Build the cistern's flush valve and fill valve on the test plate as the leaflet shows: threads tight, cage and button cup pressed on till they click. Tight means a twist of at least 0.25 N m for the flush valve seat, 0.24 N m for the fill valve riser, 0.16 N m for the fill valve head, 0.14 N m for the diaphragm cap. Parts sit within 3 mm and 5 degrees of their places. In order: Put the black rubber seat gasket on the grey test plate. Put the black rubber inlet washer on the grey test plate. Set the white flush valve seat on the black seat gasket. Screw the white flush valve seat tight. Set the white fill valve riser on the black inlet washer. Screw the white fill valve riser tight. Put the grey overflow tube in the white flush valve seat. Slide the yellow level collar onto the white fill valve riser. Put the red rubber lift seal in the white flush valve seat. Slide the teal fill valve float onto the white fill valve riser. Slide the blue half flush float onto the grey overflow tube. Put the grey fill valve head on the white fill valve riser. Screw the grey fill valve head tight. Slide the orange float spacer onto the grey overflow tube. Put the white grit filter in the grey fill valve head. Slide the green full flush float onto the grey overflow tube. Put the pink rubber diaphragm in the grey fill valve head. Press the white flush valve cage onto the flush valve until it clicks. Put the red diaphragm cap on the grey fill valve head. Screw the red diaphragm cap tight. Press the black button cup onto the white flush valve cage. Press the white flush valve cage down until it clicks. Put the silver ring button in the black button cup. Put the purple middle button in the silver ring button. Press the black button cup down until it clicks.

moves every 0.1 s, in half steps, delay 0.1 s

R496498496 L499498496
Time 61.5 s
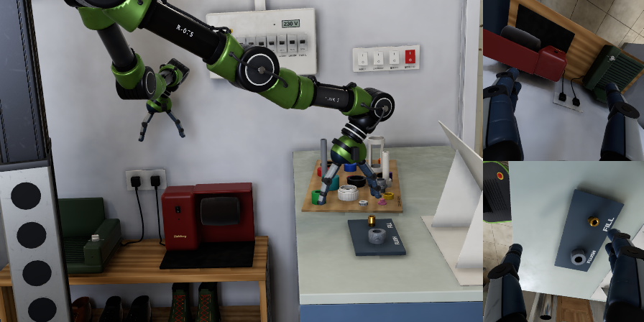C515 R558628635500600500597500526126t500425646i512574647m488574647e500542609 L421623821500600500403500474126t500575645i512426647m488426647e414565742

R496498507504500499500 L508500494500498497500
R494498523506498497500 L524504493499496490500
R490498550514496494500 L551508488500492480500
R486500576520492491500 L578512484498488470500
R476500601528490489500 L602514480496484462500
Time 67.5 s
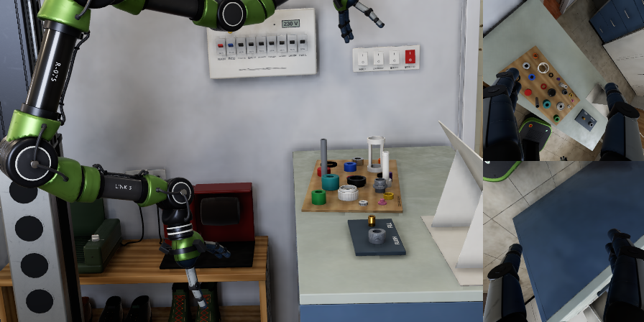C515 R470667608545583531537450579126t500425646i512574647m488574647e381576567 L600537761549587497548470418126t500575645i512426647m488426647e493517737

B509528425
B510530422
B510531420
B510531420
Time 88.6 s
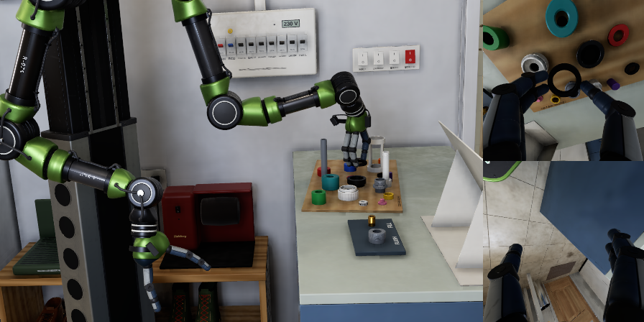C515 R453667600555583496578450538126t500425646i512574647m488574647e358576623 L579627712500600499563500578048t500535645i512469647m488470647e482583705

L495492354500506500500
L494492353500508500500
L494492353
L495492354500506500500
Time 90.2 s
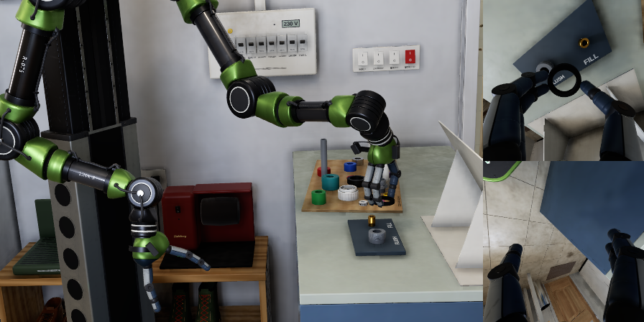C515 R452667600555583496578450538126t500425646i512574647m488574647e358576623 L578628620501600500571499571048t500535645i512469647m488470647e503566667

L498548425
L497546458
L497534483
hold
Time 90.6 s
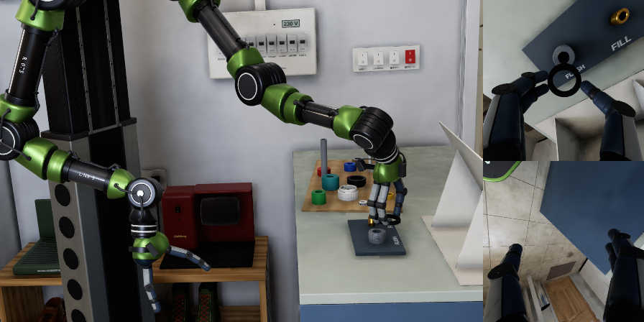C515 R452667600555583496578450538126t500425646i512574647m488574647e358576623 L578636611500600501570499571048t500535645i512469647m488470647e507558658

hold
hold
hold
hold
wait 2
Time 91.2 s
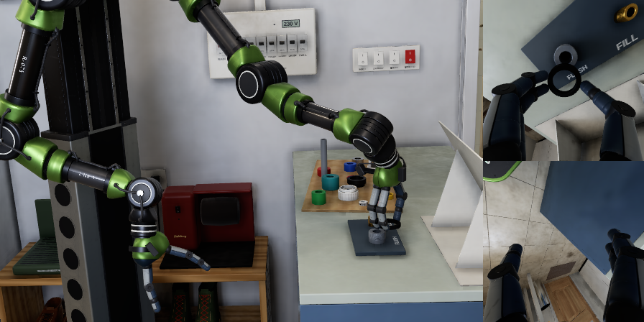C515 R452667600555583496578450538126t500425646i512574647m488574647e358576623 L578636610501600500571500571048t500535645i512469647m488470647e508557658

L499500504
hold
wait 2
L486500509506500494500
L473504513513500487500
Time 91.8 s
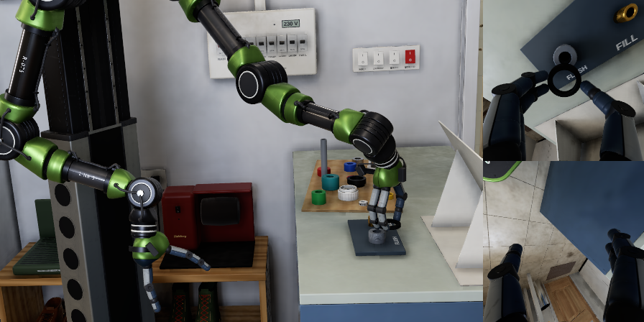C515 R452667600555583496578450538126t500425646i512574647m488574647e358576623 L578637611501600500571499571048t500535645i512469647m488470647e507558658

L458510517521500479500
L452514520524500476500
L460520517521500479500
L475524514514500486500
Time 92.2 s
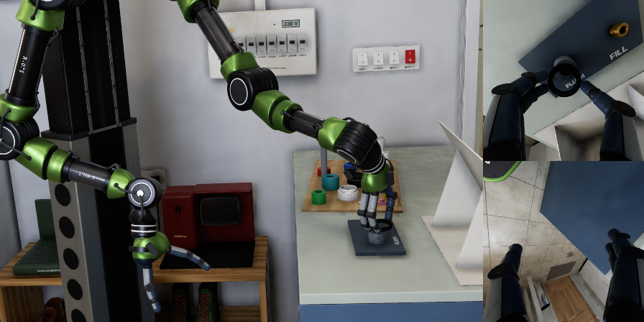C515 R452667600555583496578450538126t500425646i512574647m488574647e358576623 L571639614513598513569482570048t500535645i512469647m488470647e500562659

L489520511
L499514510
L504506510
L507500510
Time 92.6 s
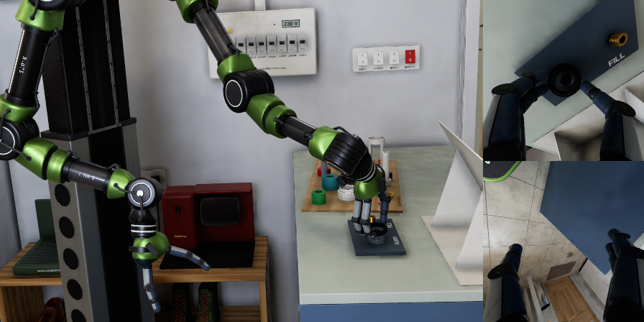C515 R452667600555583496578450538126t500425646i512574647m488574647e358576623 L571642615515598515569479569048t500535645i512469647m488470647e499562659

L504498510499500501500
L503498508497500503500
L501500507493500507500i500501500
L503500506490500510500
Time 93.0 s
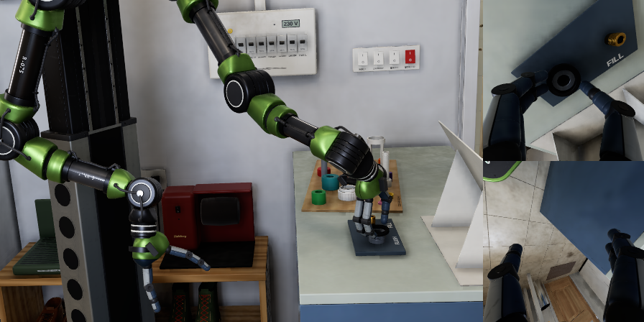C515 R452667600555583496578450538126t500425646i512574647m488574647e358576623 L572642616514598513569481570048t500534645i512469647m488469647e500563660

L504502507487500513500
L504502507486500514500
L503502506486500514500
L503504506486500514500
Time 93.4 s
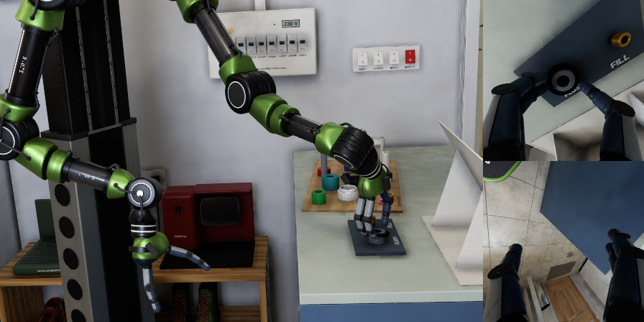C515 R452667600555583496578450538126t500425646i512574647m488574647e358576623 L572642616507600507570491571048t500534645i512468647m488469647e501564662

L501504504487500513500
L501506504490500510500
L500508503493500507500
L500512503
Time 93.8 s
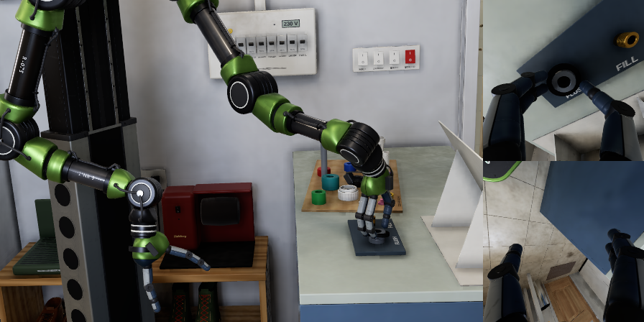C515 R452667600555583496578450538126t500425646i512574647m488574647e358576623 L572643616500600500571500571048t500534645i512468647m488469647e502564664

L499514504
L497518503
L499520501
L500520503
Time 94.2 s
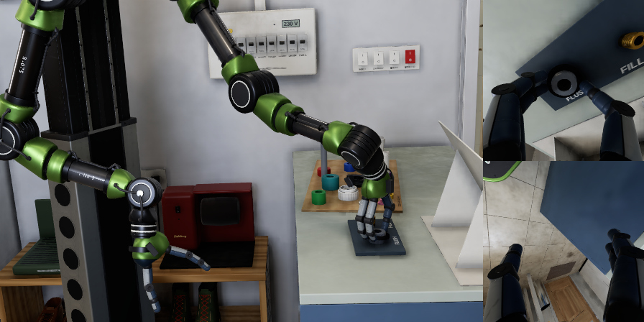C515 R452667600555583496578450538126t500425646i512574647m488574647e358576623 L572646616500600500570500571048t500534645i512468647m488469647e503564663

L500514503
hold
hold
hold
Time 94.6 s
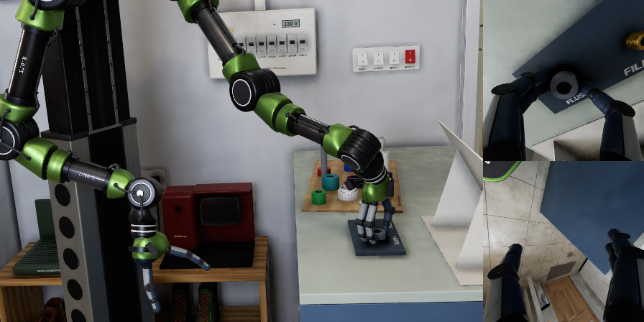C515 R452667600555583496578450538126t500425646i512574647m488574647e358576623 L572647616500600500570500571048t500534645i512468647m488469647e503563663

hold
Lm500501500
Li500501500m500501500
Lt500502500i500498500m500499500
Lt500503500i500497500m500497500
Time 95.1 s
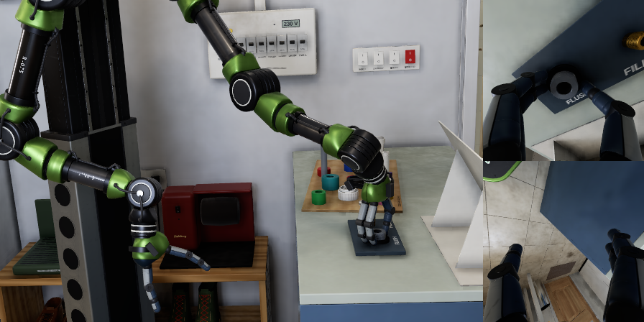C515 R452667600555583496578450538126t500425646i512574647m488574647e358576623 L572647616500600500570500571049t500534645i512468647m488468647e503563662

Lt500505500i500495500m500496500
Lt500509501i500492500m500490500
Lt500509501m500492500
Lt500505500m500494499
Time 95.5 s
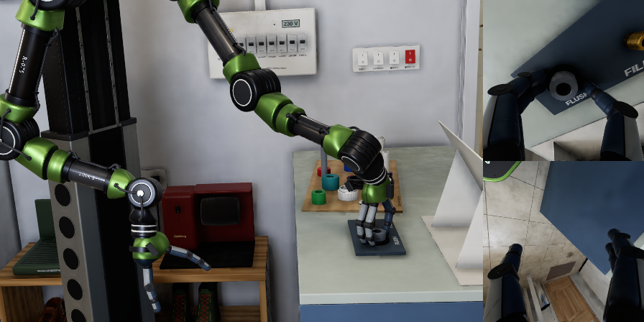C515 R453667600555583496578450538126t500425646i512574647m488574647e358576623 L572648616500600500570500571066t500543646i512460647m488460647e503563663

Lt500501500m500497499
Lt500499500
Lm500500499
Lt500499500m500501500
L499490501
L499476501
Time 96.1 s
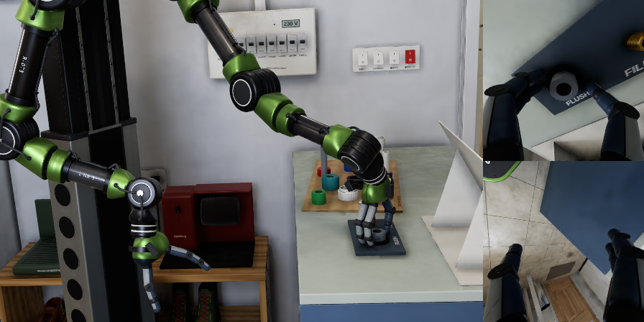C515 R452667600555583496578450538126t500425646i512574647m488574647e358576623 L572648616500600500570500571066t500543646i512459647m488459646e503563663

L500460511
L503446525
L507438552
L514436582
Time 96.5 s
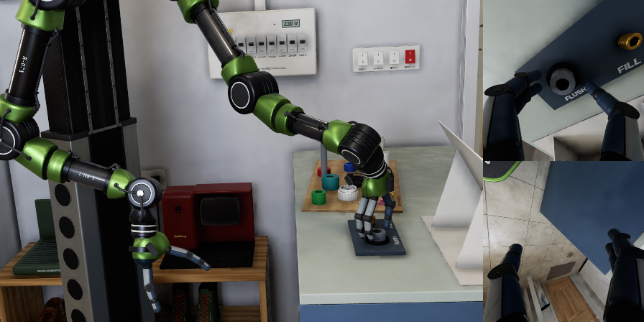C515 R452667600555583496578450538126t500425646i512574647m488574647e358576623 L573642618500600500570500571066t500542646i512459647m488459646e501567667

L517436607
L523440624
L523446633
L525450637
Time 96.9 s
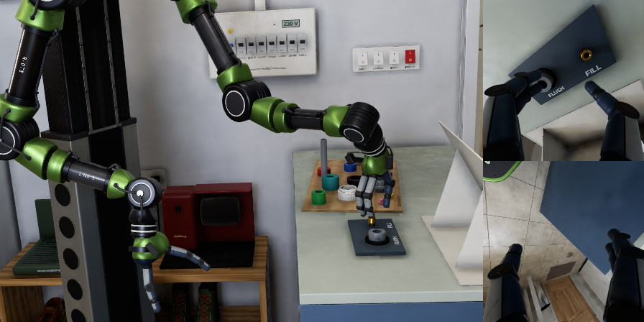C515 R452667600555583496578450538126t500425646i512574647m488574647e358576623 L576632634500600500570500571066t500542646i512459647m488459646e496574678

L525456637
L526458638
L527462640
L527466640
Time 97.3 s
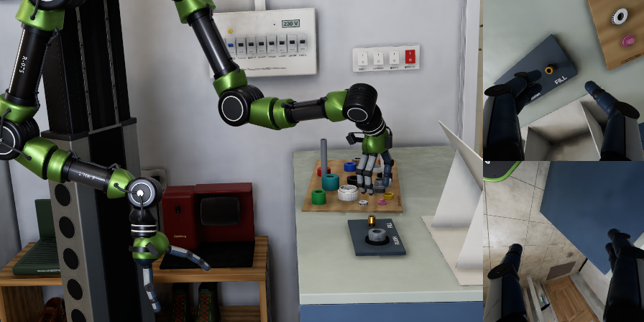C515 R452667600555583496578450538126t500425646i512574647m488574647e358576623 L580625655500600499570501571066t500542646i512459647m488459646e494577688

L529470641
L529472641
L530476643
L532478641
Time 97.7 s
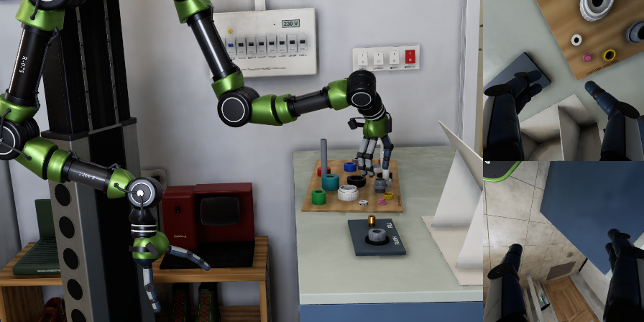C515 R452667600555583496578450538126t500425646i512574647m488574647e358576623 L585621677500600500570501571066t500542646i512459647m488459646e493579695

L530482643
L532486641
L532490641
L533494643
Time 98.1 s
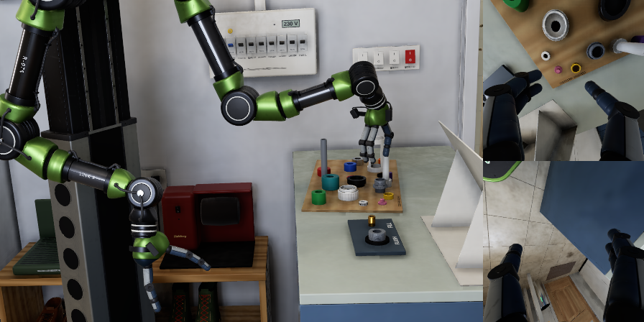C515 R453667600555583496578450538126t500425646i512574647m488574647e358576623 L590618699499600500571501571066t500542646i512459647m488459646e495579702

L535498641
L535502641
L536510640
L536518640
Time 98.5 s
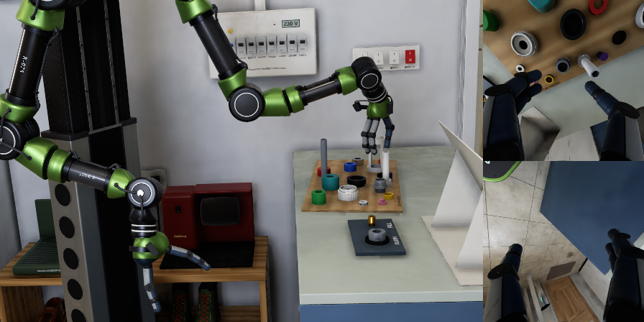C515 R453667600555583496578450538126t500425646i512574647m488574647e358576623 L596618722499600500570501571066t500542646i512459647m488459646e500577708

L536530637
L536542631
L533558617
L529574596500500497500
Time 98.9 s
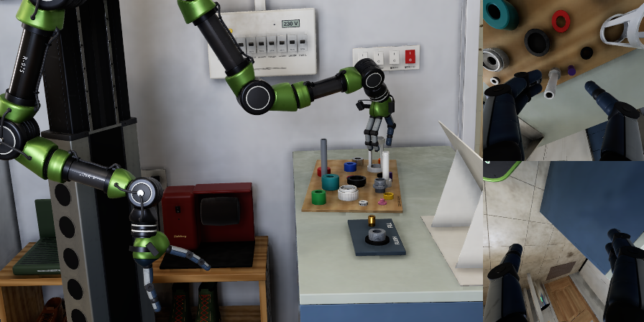C515 R453667600555583496578450538126t500425646i512574647m488574647e358576623 L602624743499600500570501571066t500542646i512459647m488459646e507573715

L519578569
L510572541
L503552517
L499530504
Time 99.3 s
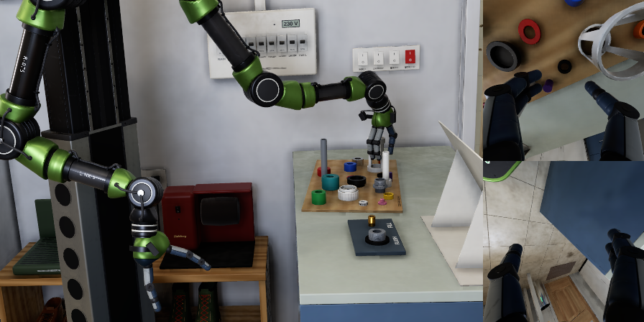C515 R453667601555583496578450538126t500425646i512574647m488574647e358576623 L606635754499600499571501571066t500542646i512459647m488459646e511570720

hold
hold
hold
hold
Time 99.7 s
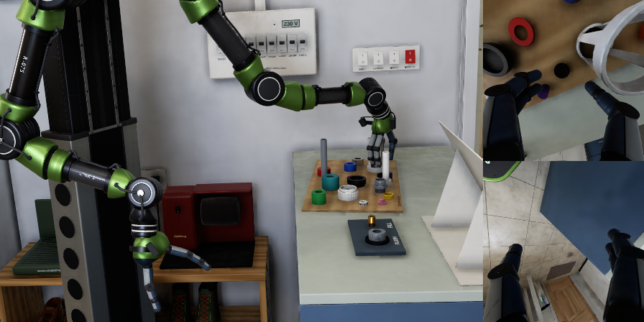C515 R453667600555583496578450538126t500425646i512574647m488574647e358576623 L606638754500600500571500571066t500542646i512459647m488459646e511570720

hold
hold
hold
L496496499
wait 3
L496500499t500492500i500508500m500508500
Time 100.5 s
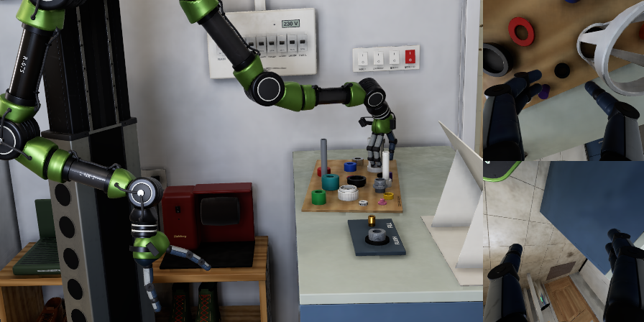C515 R453667600555583496578450538126t500425646i512574647m488574647e358576623 L606638754500600500571500571066t500542646i512459647m488459646e511570719

L496506499t500488500i500512500m500512500
L494512497499500501500t500488500i500512500m500512500
L493518499t500492498i500507499m500506499
L493530499t500497500i500503500m500502500
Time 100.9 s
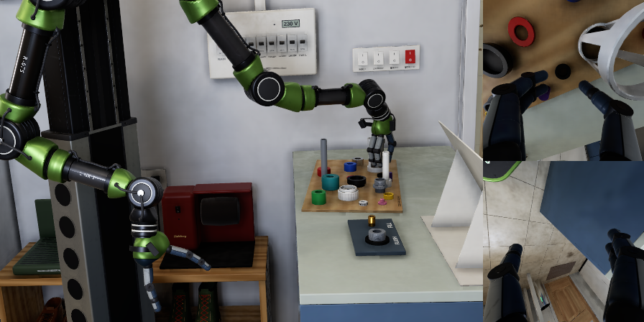C515 R453667600555583496578450538126t500425646i512574647m488574647e358576623 L606640754499600499571501571043t500530645i512470647m488470646e511570719

L494542500499502501500t500490498i500508499m500507499
L494548500t500481495i500515497m500514497
L497544500t500501500i500499500m500500501
L497528500500500500500i500495501m500496501
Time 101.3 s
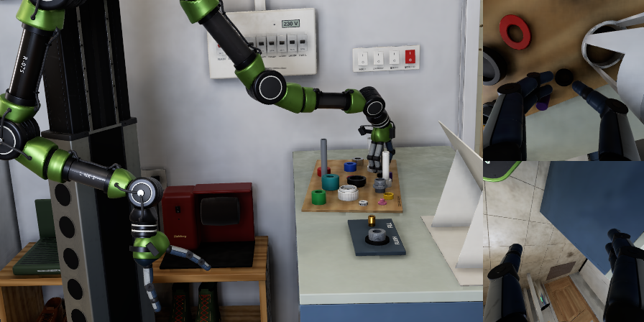C515 R453667600555583496578450538126t500425646i512574647m488574647e358576623 L605648754498600498571502570025t500520643i512478646m488477646e513568720

Lt500512503
L496504499
hold
hold
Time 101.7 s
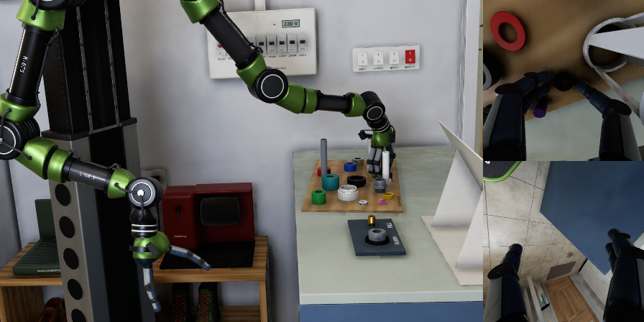C515 R453667600555583496578450538126t500425646i512574647m488574647e358576623 L605649754499600499571502570039t500529645i512472647m488472646e513568720

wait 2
Lt500501501
Lt500496500i500506500m500505500
hold
Lt500495500
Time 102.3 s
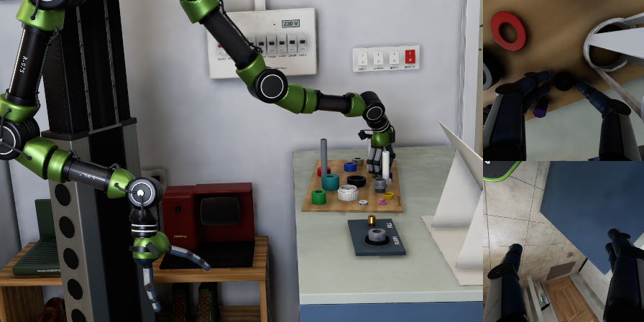C515 R453667600555583496578450538126t500425646i512574647m488574647e358576623 L605649754499600499571502570034t500527645i512476647m488475646e513568720

Lt500495500i500506500m500505500
Lt500495500i500506500m500505500
Lt500495500
Lt500498500i500501500m500505500
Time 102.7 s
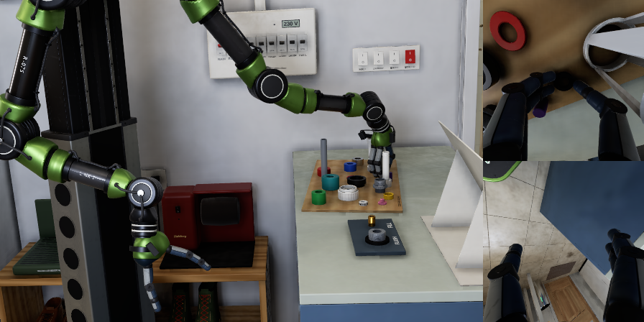C515 R453667600555583496578450538126t500425646i512574647m488574647e358576623 L605649754499600499571502570025t500523646i512481647m488481646e513568720

Lt500501500m500505500
hold
Lt500497499i500504499m500501500
Lt500496499
hold
hold
Lm500501499
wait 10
L497498500t500497500i500502499
L497496500
L497494500t500498500
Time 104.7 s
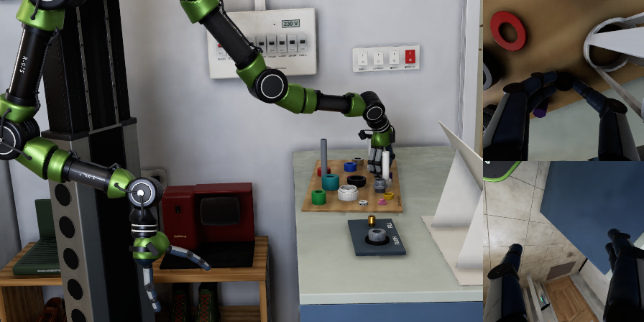C515 R453667600555583496578450538126t500425646i512574647m488574647e358576623 L605649754499600499571502570024t500523646i512481647m488482646e513568720

L497490500
L497476500m500501500
L494460497500498500500
L486442483500494500500
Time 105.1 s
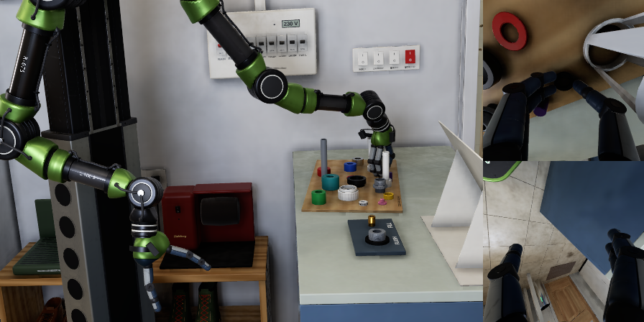C515 R453667600555583496578450538126t500425646i512574647m488574647e358576623 L605646753499600499571502571024t500523646i512481647m488482646e512569720

L474430463500490500500
L462424437501486499500
L450426414503482500500i500502500
L444434394501478501500
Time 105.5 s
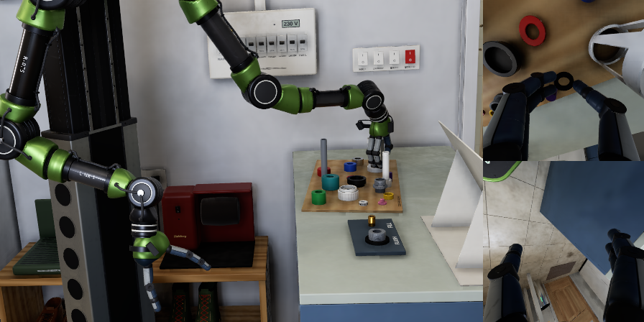C515 R453667601555583496578450538126t500425646i512574647m488574647e358576623 L602637748499600499567501574024t500523646i512481647m488482647e505574715

L442442383500474500500
L442450377500472500500
L444456374500472500500
L447462372500470500500
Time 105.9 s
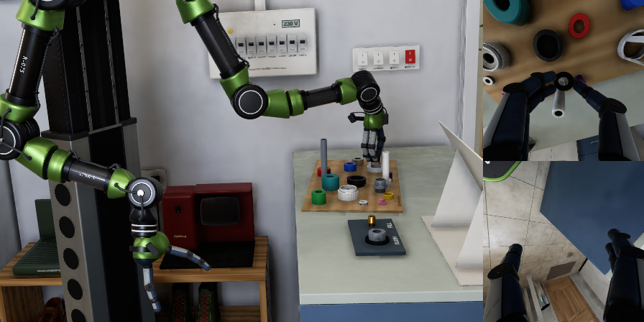C515 R453667600555583496578450538126t500425646i512574647m488574647e358576623 L593628730500600500556500583024t500523646i512481647m488482647e496578708

L450468369500470500500
L454472367501470501500
L456478366500470503500
L461482363499470501500
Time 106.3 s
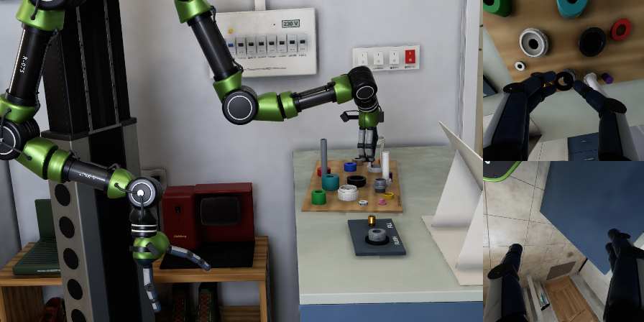C515 R453667600555583496578450538126t500425646i512574647m488574647e358576623 L586623709500600500543500590024t500523646i512481647m488482647e493579702

L463486362500470500500
L467490360500472500500
L470494360500474500500
L474498362500476500500
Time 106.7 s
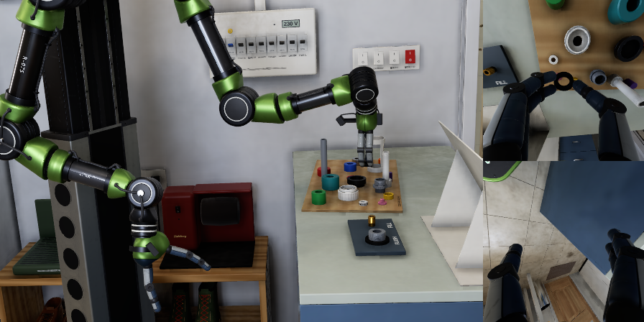C515 R453667600555583496578450538126t500425646i512574647m488574647e358576623 L580621688500600500528500596024t500523646i512481647m488482647e494578695

L480504367500480500500
L484508377499486501500
L491512387
L491522387499494501500
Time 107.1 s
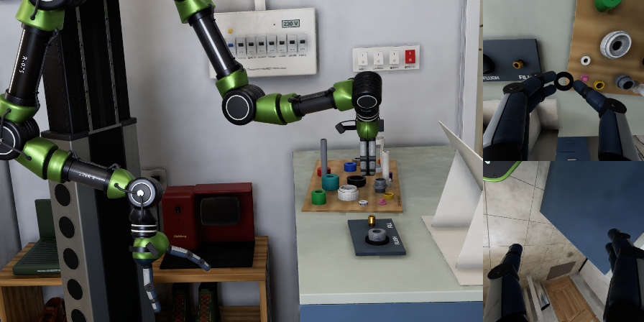C515 R452667600555583496578450538126t500425646i512574647m488574647e358576623 L577622665500600501517499598024t500523646i512481647m488482647e498575687

L492534383
L495548388
L498558402
L498560434
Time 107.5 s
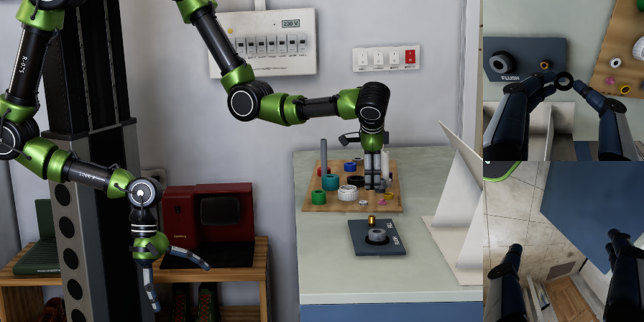C515 R452667600555583496578450538126t500425646i512574647m488574647e358576623 L577628649500600501516499599024t500523646i512481647m488482647e503571678

L498554462
L497538483
hold
hold
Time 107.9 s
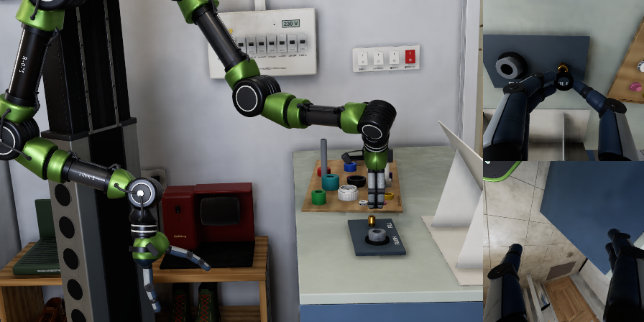C515 R452667600555583496578450538126t500425646i512574647m488574647e358576623 L577636642500600500516500599024t500523646i512481647m488482647e505568675

hold
hold
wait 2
L499500504
hold
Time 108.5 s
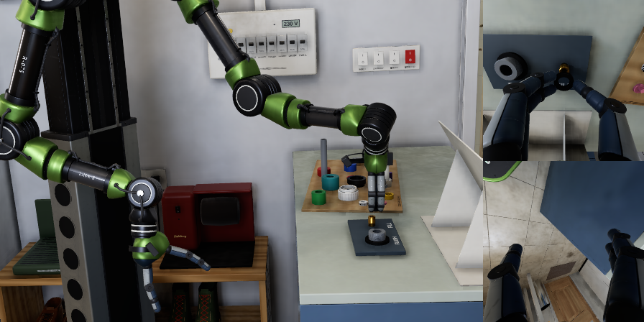C515 R452667600555583496578450538126t500425646i512574647m488574647e358576623 L577637642500600500516500599024t500523646i512481647m488482647e505568675

hold
hold
hold
L493504501
L487510501
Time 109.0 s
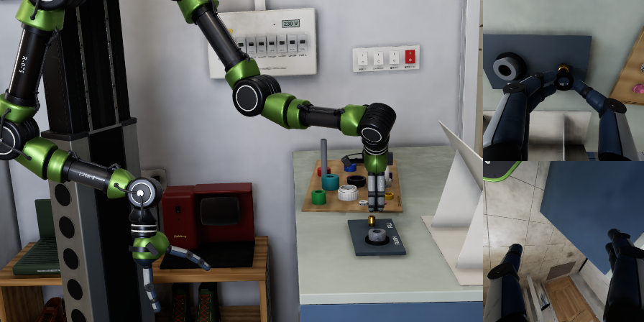C515 R452667600555583496578450538126t500425646i512574647m488574647e358576623 L577637642500600500516500599024t500523646i512481647m488482647e505568675

L484518501
L487520501
L490516501
hold
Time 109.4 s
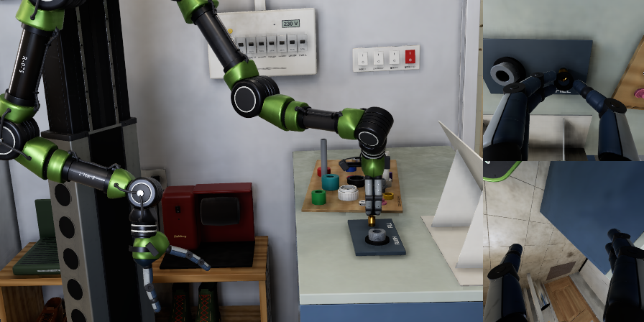C515 R452667600555583496578450538126t500425646i512574647m488574647e358576623 L575640643500600500516500599024t500523646i512481647m488482647e503569675

hold
L499500501
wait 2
L500500500
L500504500
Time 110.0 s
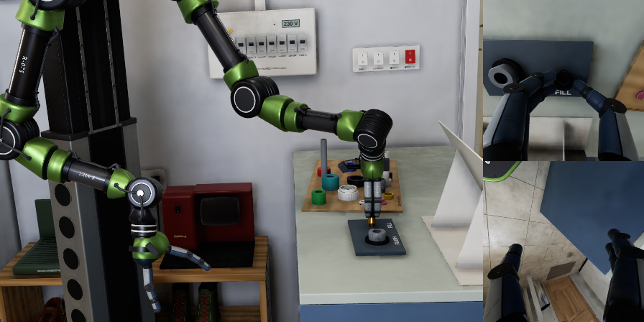C515 R452667600555583496578450538126t500425646i512574647m488574647e358576623 L575641643500600500516500599024t500523646i512481647m488482647e503569675

L500506500
hold
L497504500
hold
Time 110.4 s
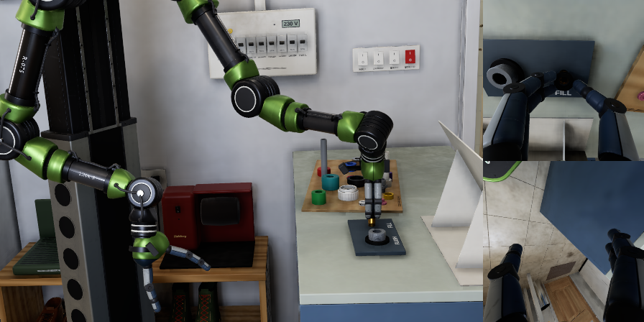C515 R452667600555583496578450538126t500425646i512574647m488574647e358576623 L575642642500600500516500599024t500523646i512481647m488482647e504569675

L497504500
L499504501
L499504501
L499506501
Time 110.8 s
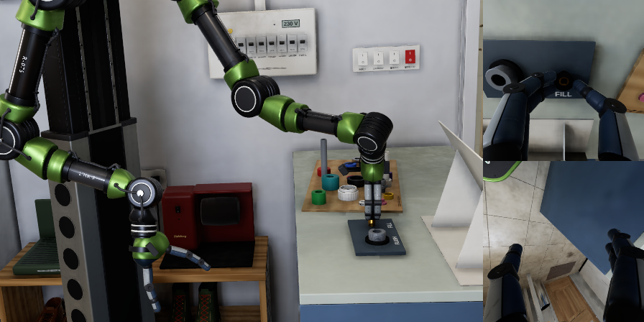C515 R452667600555583496578450538126t500425646i512574647m488574647e358576623 L575642642500600500516500599024t500523646i512481647m488482647e504569675

L499510501
L499514501
L499516501
L499518501
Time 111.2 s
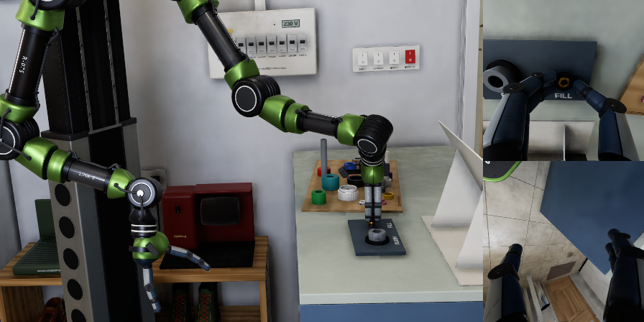C515 R452667600555583496578450538126t500425646i512574647m488574647e358576623 L575645642500600500516500599024t500523646i512481647m488482647e504568675

L499518501
L499518501
L499514501
hold
